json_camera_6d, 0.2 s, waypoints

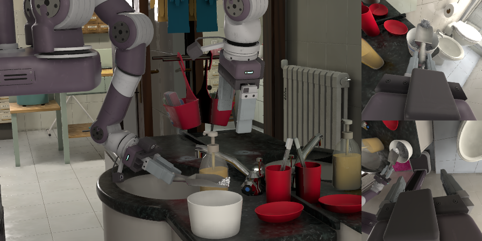R 105 -11 1184, -5 90 43, 28 42 -86, 94. L -22 136 1485, 78 49 -39, -52 16 -84, 21. Camera 1377, -3 -98 -17
{"right": {"position": [0.105, -0.011, 1.184], "rotation": [0.958, -0.074, 0.278, 0.282, 0.423, -0.861], "gripper": 0.094}, "left": {"position": [-0.022, 0.136, 1.485], "rotation": [0.350, -0.858, -0.376, -0.517, 0.158, -0.841], "gripper": 0.021}}

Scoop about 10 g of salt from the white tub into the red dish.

{"right": {"position": [0.105, -0.011, 1.184], "rotation": [0.958, -0.074, 0.278, 0.282, 0.424, -0.860], "gripper": 0.094}, "left": {"position": [-0.020, 0.139, 1.486], "rotation": [0.309, -0.881, -0.358, -0.517, 0.160, -0.841], "gripper": 0.000}}
